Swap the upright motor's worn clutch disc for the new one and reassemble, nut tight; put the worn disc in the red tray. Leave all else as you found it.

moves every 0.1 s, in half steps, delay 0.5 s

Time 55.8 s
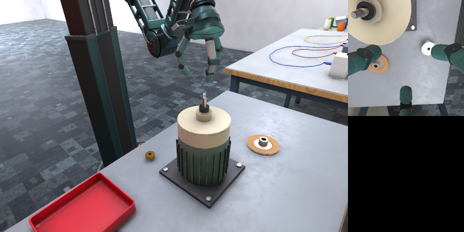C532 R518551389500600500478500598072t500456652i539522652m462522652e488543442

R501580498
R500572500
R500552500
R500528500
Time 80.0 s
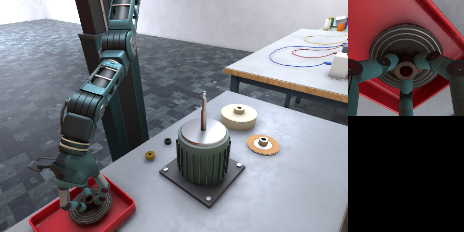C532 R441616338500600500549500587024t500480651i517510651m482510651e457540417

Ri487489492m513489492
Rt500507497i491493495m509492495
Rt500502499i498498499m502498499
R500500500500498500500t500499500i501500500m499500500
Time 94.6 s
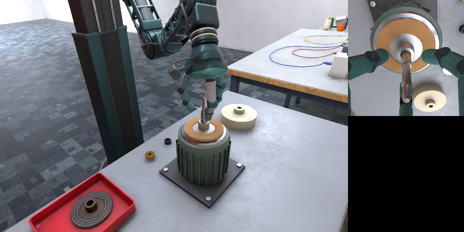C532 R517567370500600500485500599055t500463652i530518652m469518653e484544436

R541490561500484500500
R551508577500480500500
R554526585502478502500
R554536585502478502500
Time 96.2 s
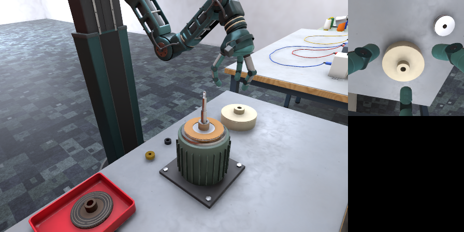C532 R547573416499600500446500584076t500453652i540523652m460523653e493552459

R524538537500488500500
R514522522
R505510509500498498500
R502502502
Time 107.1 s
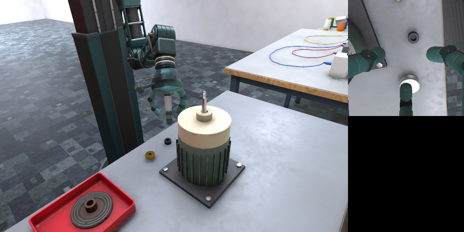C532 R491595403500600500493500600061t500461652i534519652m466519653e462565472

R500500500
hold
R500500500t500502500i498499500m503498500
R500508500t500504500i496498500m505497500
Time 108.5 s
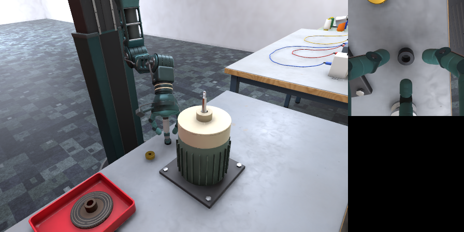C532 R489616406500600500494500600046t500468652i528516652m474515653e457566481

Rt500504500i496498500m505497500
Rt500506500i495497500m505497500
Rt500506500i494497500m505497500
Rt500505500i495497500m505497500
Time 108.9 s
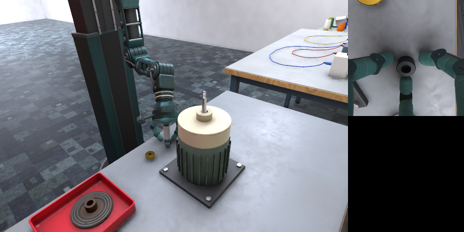C532 R489622406500600500494500600035t500473652i523514652m480512653e457566481

Rt500503498i495497497m505497497
Rt500507496i490494494m510494494
Rt500511494i485492491m514492491
hold
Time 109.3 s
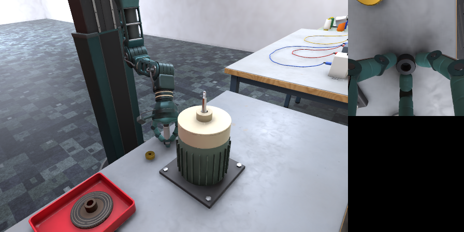C532 R489622406500600500494500600025t500478653i519511653m485509653e457566482

R500496500
R500486500
R500470500
R502444498
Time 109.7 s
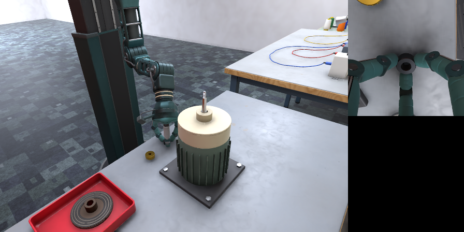C532 R489622406500600500494500600021t500479653i518510653m487508653e457566482

R505418495
R509402489500498500500
R512396485
R517392478
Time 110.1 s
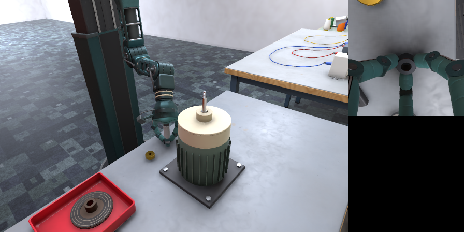C532 R489621406500600500494500600020t500480652i517510652m487507652e457566482

R521390474502498500500
R523390473
R524392471502496502500
R524394467
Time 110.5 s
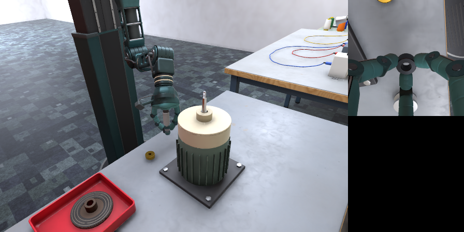C532 R490606405500600499494501600020t500480652i517510652m487507652e458566478

R529396463500498500500
R538408454500498500500
R545420445500496500500
R552436436500496500500
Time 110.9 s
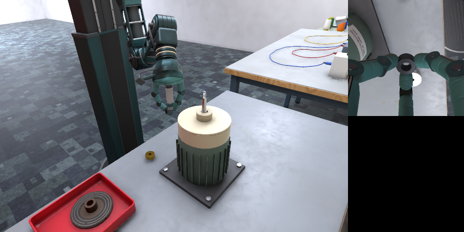C532 R494583400501600500492500600020t500480652i517510652m487507652e466563465

R554450432500496500500
R557466430500496500500
R552480434500496498500
R542490449498496498500
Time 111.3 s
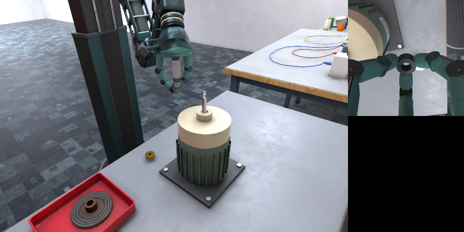C532 R500562392500600500490500600020t500480652i517510652m487507652e477554447

R526496467
R514500484
hold
R500500500
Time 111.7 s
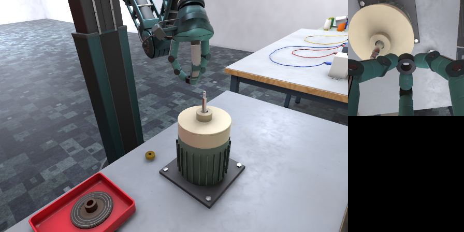C532 R510551380499600500488499599020t500480652i517510652m487507652e486541434

hold
R500502500
R500512500
R500522502
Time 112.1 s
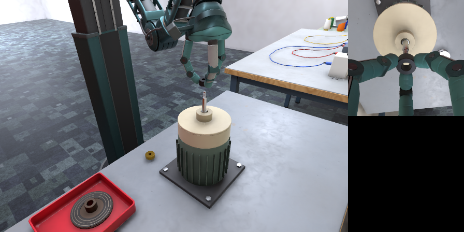C532 R517549371500600500485500599020t500480652i517510652m487507652e489535430

R500536502
R500544500
R500550500
R500548500
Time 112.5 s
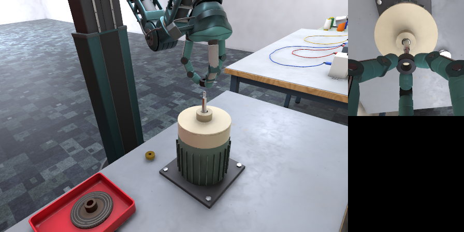C532 R518550370500600500486500599020t500480652i517510652m487507652e489536430

R500544500
R500538500
R500528500
R500518500
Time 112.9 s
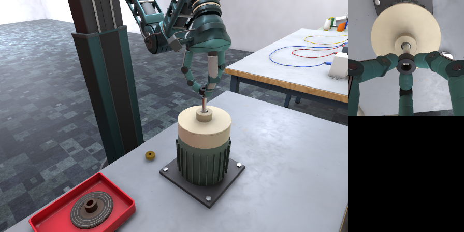C532 R518555370500600500486500599020t500480652i517510652m487507652e487539432

hold
hold
Rt500508497i490493495m510495495
R500500500500498500500t500503499i496498499m503498499
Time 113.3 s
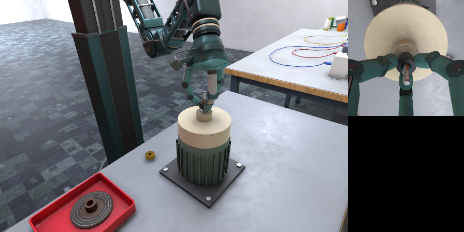C532 R518566370500600500486500599020t500480652i517510652m487507652e485543435

Rt500499500i501500500m499500500
R500498500500498500500t500499500m499501500
R500488500t500498500i501501500m499501500
R500470500500502500500t500498500i502501500m498501500
R500442500t500494500i505503500m494504500
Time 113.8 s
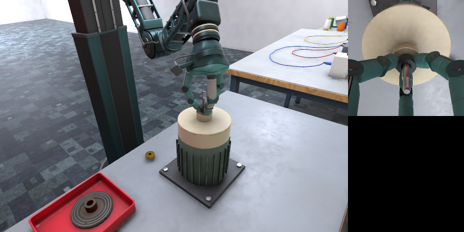C532 R518568370500600500486500599020t500480652i517510652m487507652e485543436

R502424502t500489500i510506500m487507500
R501420508t500485500i513508500m483510500
R500432518502498502500t500483500i515509500m482510500
R501458544502494502500t500482500i516509500m482510500
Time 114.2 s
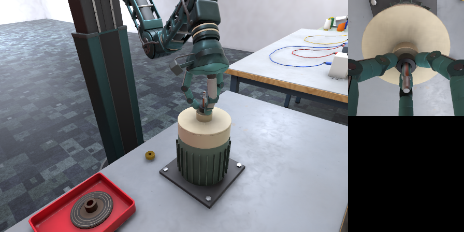C532 R518567370500600500484500599024t500478652i519511653m486508653e485543436

R503488573500490500500t500482500i516509500m483510500
R503518595500486500500t500488500
R502540601502484500500t500494500
R503560597502484500500
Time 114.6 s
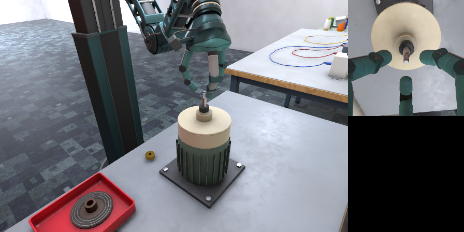C532 R518553371500600499485501599045t500467653i528516653m475514653e488538432

R502576587502486500500
R501588573502488500500
R503596563502488500500
R503600559500490500500
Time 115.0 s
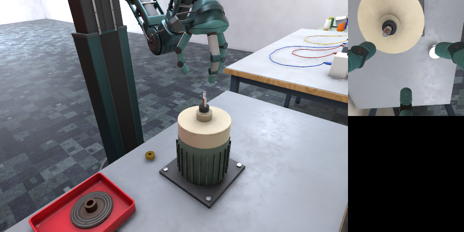C532 R518548381500600499480501598084t500448653i544525653m457525653e489542437

R502602555500490500500
R500602552500490500500
R500602552500490500500
R502596551500490500500
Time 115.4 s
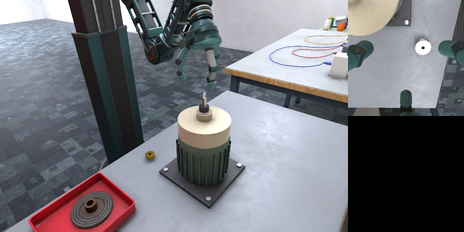C532 R519564402500600500469500595093t500445653i548527653m453527653e483554453

R501586544500490498500
R500564532
R502540520500496498500
R501518508500498500500
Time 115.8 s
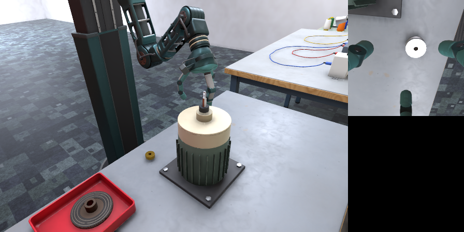C532 R519585414499600500462500592093t500445653i548527653m453527653e472563469

hold
hold
R500510500t500503500i498499500m502499500
R500522500t500505500i496498500m504498500
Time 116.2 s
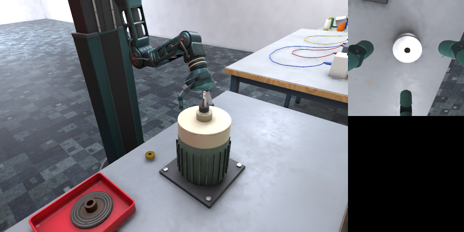C532 R519602423500600500456500590093t500445653i548527653m453527653e463566479

R500540502
R502550500t500505500i496498500m504498500
R500554500t500505500i496498500m504498500
R500548500t500505500i496498500m504498500
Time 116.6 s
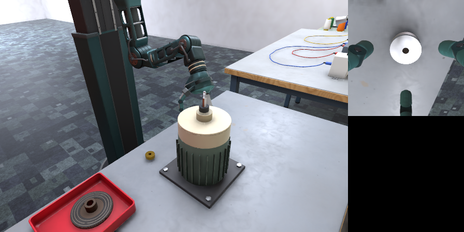C532 R519605424500600500455500589093t500445653i548527653m453527653e462566480

R500538500t500505500i496497500m504497500
R500528500t500505500i495497500m504497500
R500516500t500505500m505497500
Rt500505500i495497500m505497500
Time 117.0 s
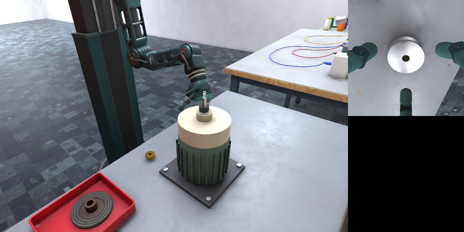C532 R519614424500600500455500589083t500451653i544525653m457525653e461566481

Rt500506500i495497500m505497500
Rt500506500i495497500m505497500
Rt500506500i495497500m505497500
Rt500506500i495497500m505497500
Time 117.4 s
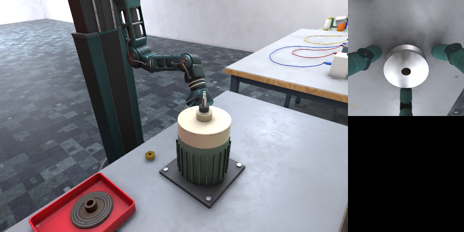C532 R519621424500600500455500589071t500457653i539522653m462522653e460566481

Rt500506500i495497500m505497500
Rt500501500i495497500m505497500
Rt500503499i497498499m503498499
Rt500508497i491495496m509495496
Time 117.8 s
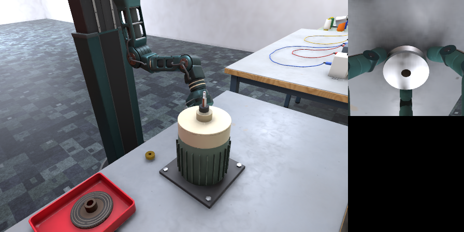C532 R519621424500600500455500589058t500464653i533519653m467519653e460566481

Rt500514496i485491494m515491494
Rt500515495i483490493m518490493
R500498500
R500488500
R500474500
R500448500
R500424496
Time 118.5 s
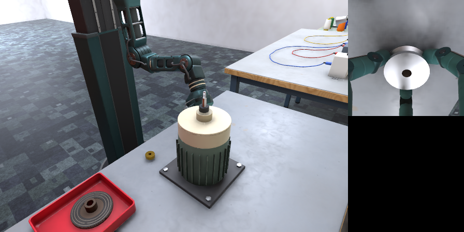C532 R519621424500600500455500589047t500469652i528516652m472516652e460566481

R501406490500502500500
R500400482500504500500
R499396472502506500500
R498394462502508500500
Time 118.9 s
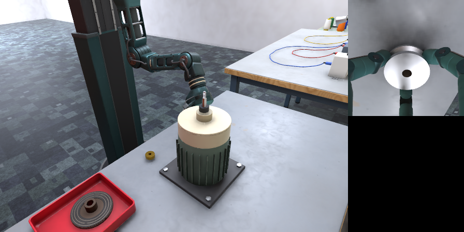C532 R519619424500600500455500589047t500469652i528516652m472516652e460566481

R497394457500508502500
R497396457500508502500
R497398455500510500500
R498400451500510500500
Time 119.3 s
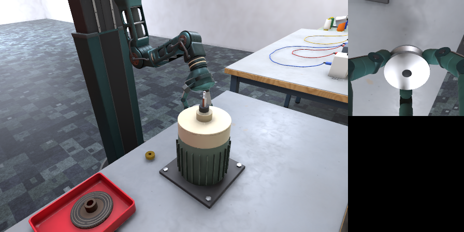C532 R519599422500600500457501590047t500469652i528516652m472516652e463566478

R499406443500510500500
R498416435500512502500
R497430425500512502500
R496442417500512500500
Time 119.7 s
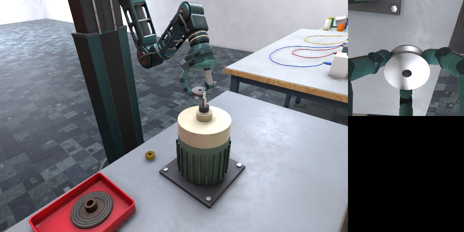C532 R519577413500600500462500593047t500469652i528516652m472516652e474562467

R496456411500514500500
R495468407500514500500
R495482409500514500500
R496490415498512500500
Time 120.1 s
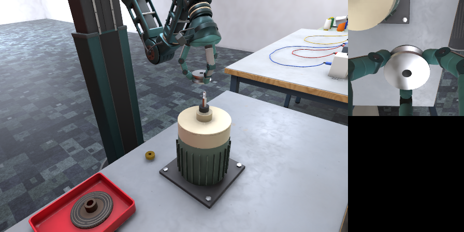C532 R518558401500600500470500595047t500469652i528516652m472516652e485553451

R498496435498510500500
R499498458498506500500
R498500480
hold
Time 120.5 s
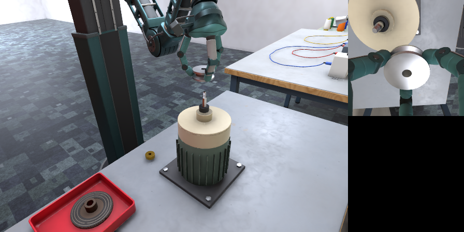C532 R517550382500600501479499598047t500469652i528516652m472516652e489542437

R500500500
Ri484490494m516489494
R502502500i484490494m516489494
R502510500i484490494m516489494
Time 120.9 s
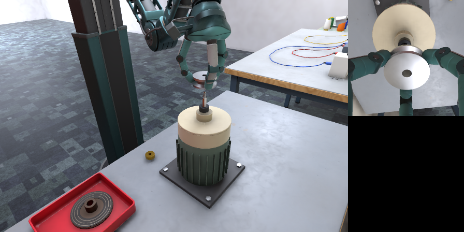C532 R517549371499600501485499599047t500469652i528516652m472516652e489535430

R500522498i485490494m516489494
R500536500i485490494m516489493
R500546500t500514495i485490494m516489493
R500548500i485490494m516489493
R500542500i485490494m516489493
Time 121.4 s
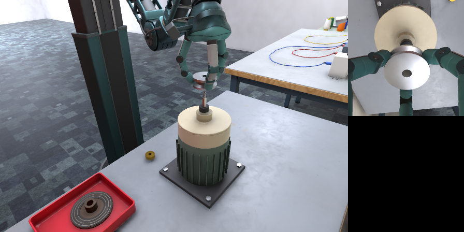C532 R517549370500600500485500599047t500469652i528516652m472516652e489535429

R500532500i484490494m516489493
R500520500i485490494m516489493
R500508500i485490494m516489493
R500502500i485490494m515489493
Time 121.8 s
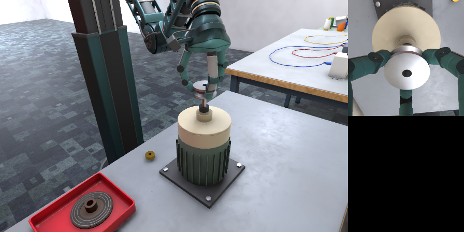C532 R517555369500600500485500599047t500469652i528516652m472516652e487538432

Ri485490494m515489493
R500502500500502500500i485490494m515489493
Ri485490494m515489494
Ri485490494m515489494
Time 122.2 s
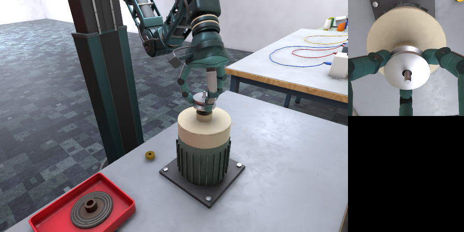C532 R517563369500600500485500599047t500469652i528516652m472516652e486541434

Rt500511496i488492495m512491495
R500502500500498500500t500504499i495497499m505497499
R500500500t500499500i501500500m499500500
R500500500500498500500t500499500
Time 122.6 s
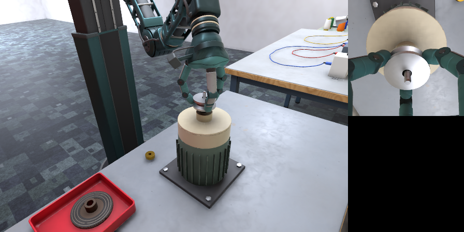C532 R517563369500600500486500599047t500470652i528516652m472516652e486541434

R500500500500498500500t500498500i502501500m499501500
Rt500498500i502501500m498501500
R500498500t500494500i504502500m496503500
R500490500500502500500t500489500i509505500m490506500
R500476500t500491500i507504500m492504500
R500452500500502500500m495503500
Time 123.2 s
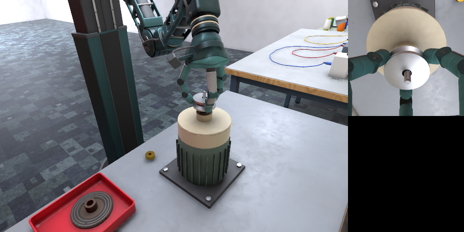C532 R517563369500600500485500599050t500468653i529517652m471517652e486541434

R500434500
R492434503500502500500
R477448509500504500500
R452474518500508500500
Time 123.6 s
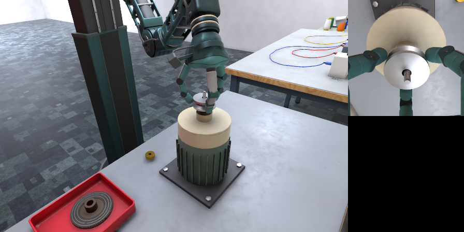C532 R517563369500600500484500599057t500464653i532518652m468518652e486541434

R428500528500512500500
R418532533502514500500
R420554531502516500500
R430572528502514500500
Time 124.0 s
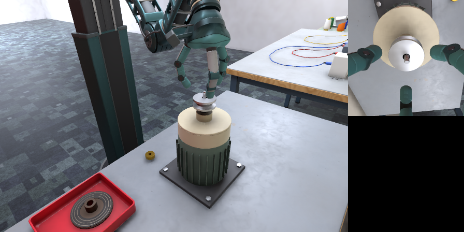C532 R516551370500600500486500599071t500456653i538522652m462522652e488536430

R441582523500512500500
R449592520500510502500
R453596519500510502500
R460598517500510500500
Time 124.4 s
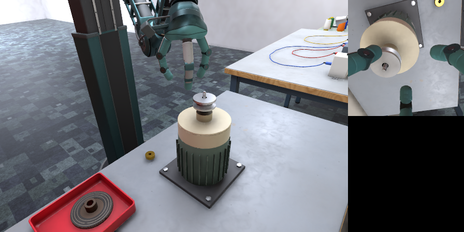C532 R504550375500600500493501600071t500456653i538522652m462522652e482541432

R460598515500508500500
R462598516500508500500
R462598514500508500500
R464590514498508500500
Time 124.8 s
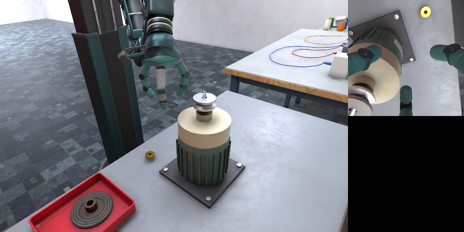C532 R490567380500600500503500600071t500456653i538522652m462522652e472553443

R468582514498508500500
R477560511
R485538506500504502500
R494516501
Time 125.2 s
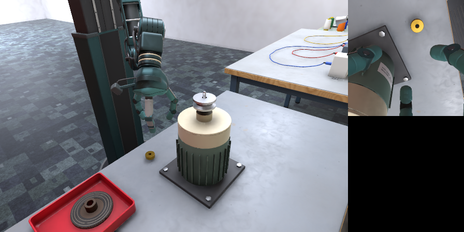C532 R482587383500600500509500600071t500456653i538522652m462522652e464560456

R498506500
R500500500
hold
hold
